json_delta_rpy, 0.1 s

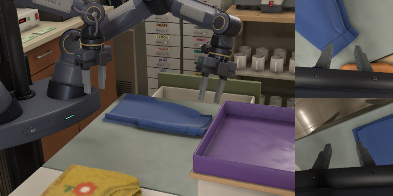R 355 59 283, 3 -8 -100, -14 99 -9, 49. L 593 308 236, 4 -37 -93, 45 84 -31, 42. Base. Camera 1350 -613 760, -69 61 -40, 68 74 -4

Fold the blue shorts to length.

{"right": {"position": {"x": 6.2, "y": -15.0, "z": 0.4}, "rotation": {"roll": 0.5, "pitch": 0.3, "yaw": -0.6}, "grip": 0.48}, "left": {"position": {"x": 1.9, "y": -3.5, "z": -1.1}, "rotation": {"roll": 1.2, "pitch": 0.0, "yaw": -3.5}}}
